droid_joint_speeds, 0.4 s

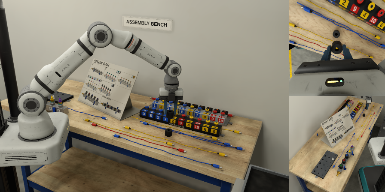R joints -9 42 80 0 57 -76, 681 100 145, 0 0 -100, 100 -9 0, 36. Torso joints 547. Base. Camera 426 -1151 741, 9 92 -38, 100 -9 1

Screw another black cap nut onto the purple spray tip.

[-0.32, -0.52, 0.81, 0.00, -0.29, -0.90, 0.76, 0.000, 0.000, 0.000, 0.000]
